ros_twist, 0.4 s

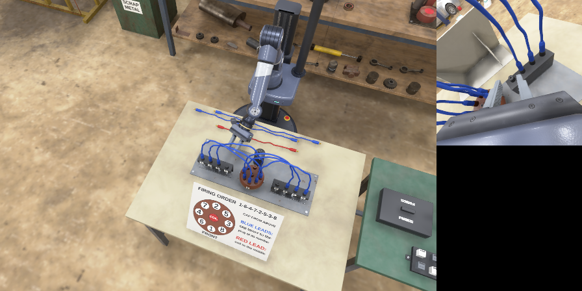R 643 -27 196, 76 -22 -61, -40 -90 -17, 33. Base. Camera 1329 211 1529, -45 -20 -87, -37 93 -3

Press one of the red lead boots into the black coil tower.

twist: {linear: {x: -0.025, y: 0.106, z: 0.022}, angular: {x: 0.69, y: -0.01, z: -0.01}}
gripper: {position: 0.034}
cmd_vel: {linear: {x: 0.000, y: 0.000}, angular: {z: 0.000}}
